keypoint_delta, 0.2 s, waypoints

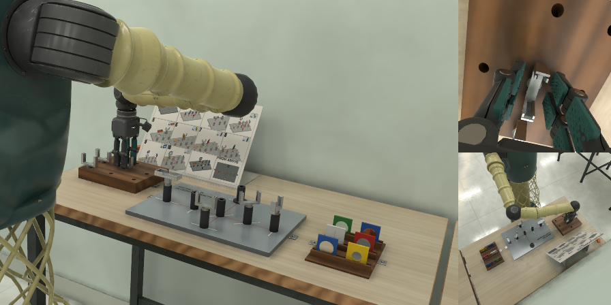R -301 536 1661, 0 100 0, -45 0 -90, 36. Base. Camera 590, 2 28 96, 100 -9 0

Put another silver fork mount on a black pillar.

R499499500484500469517500533 B500500500
